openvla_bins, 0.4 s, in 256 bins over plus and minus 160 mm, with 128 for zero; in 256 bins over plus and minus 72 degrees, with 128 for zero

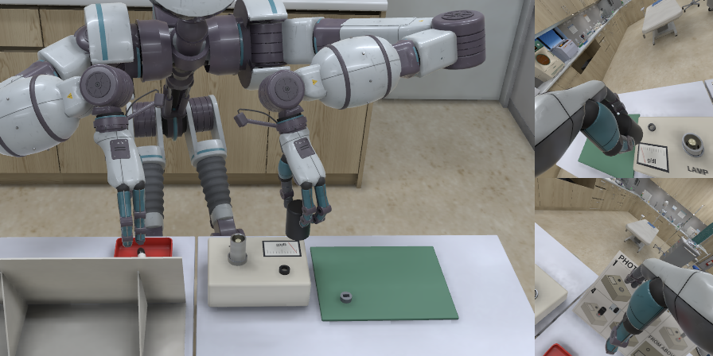R -267 70 1519, -5 81 58, 25 57 -78, 119, tips 21 -14 152, 30 130 154, 6 130 155. L 65 67 1628, -5 81 58, -57 -50 65, 44, tips 22 -25 153, 30 -90 154, 5 -89 154. Camera 1935, 5 -81 -58

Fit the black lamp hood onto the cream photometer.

128 128 128 128 128 128 255 128 128 128 128 128 128 128 128 128 71 121 119 129 105 112 63 128 128 128 128 128 128 128 128 128
